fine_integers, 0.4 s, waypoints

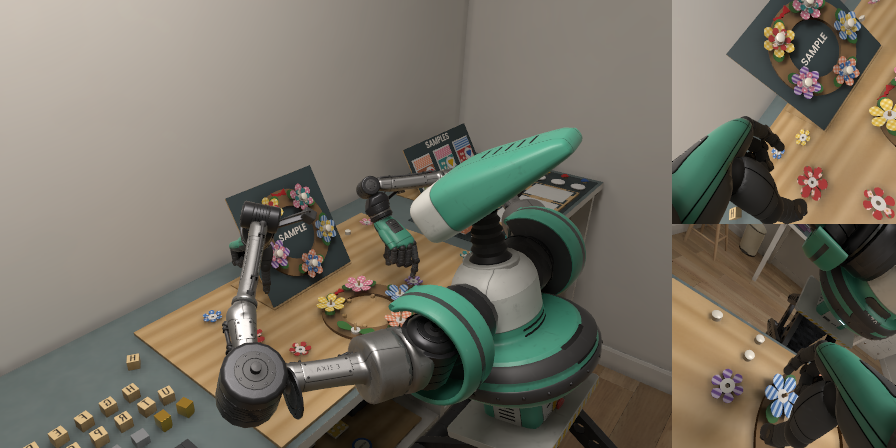R 408 -168 85, 0 0 -100, -100 10 0, 45, tips 15 6 125, 15 88 126, 7 44 74, -9 40 66, -21 39 60. L 513 206 192, 0 0 -100, -91 42 0, 43, tips 15 -7 125, 15 -87 126, 6 -43 74, -10 -40 66, -22 -40 59. Base. Camera -290 842 829, 60 -66 -45, -75 -67 -2
40835,-16820,8474,-21123,23243,-30,4509,1516,584,12462,1473,8796,12560,653,4389,7371,-941,4011,6582,-2126,3905,5955,51278,20588,19182,-16869,26488,-16,4350,1478,-661,12468,1470,-8708,12577,628,-4314,7449,-962,-3996,6561,-2155,-3959,5908,0,0,0

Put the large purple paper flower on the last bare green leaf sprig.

45384,-23219,8712,-14944,27625,20,4561,1514,624,12461,1550,8855,12562,655,4391,7327,-941,4011,6587,-2090,3912,5905,51273,20575,19213,-16867,26485,-10,4329,1477,-700,12469,1473,-8727,12577,630,-4317,7373,-965,-3988,6559,-2140,-3961,5916,1,-3,2
